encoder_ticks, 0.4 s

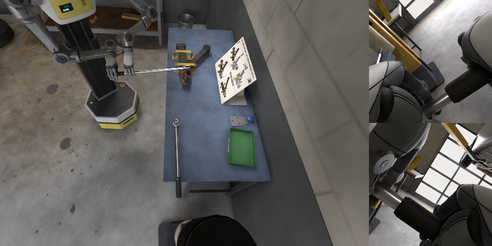R joints -1 -1 -68 87 -69 -102 104, 399 -5 58, 46 -26 -85, 63 -57 52, 0, tips 18 44 133, 24 58 135, 6 61 135, -11 61 131. L joints 20 43 -67 127 4 -63 43, 446 90 81, 8 2 -100, -77 64 -5, 5, tips 17 -40 134, 25 -63 136, 6 -61 135, -11 -62 131. Torso joints 873. Base. Camera 1351 -324 1025, -32 39 -87, 69 72 7
2038,2035,1276,3033,1263,888,3229,0,18,44,133,24,58,135,6,61,135,-11,61,131,2272,2535,1286,3492,2096,1327,2540,5,17,-40,134,25,-63,136,6,-61,135,-11,-62,131,873,0,0,2048

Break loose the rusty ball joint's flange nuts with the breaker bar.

2047,2047,1291,3049,1271,898,3215,0,20,55,130,24,61,135,7,62,136,-11,62,131,2273,2537,1286,3493,2097,1329,2539,3,17,-40,135,25,-57,134,6,-61,135,-12,-61,131,874,0,0,2048
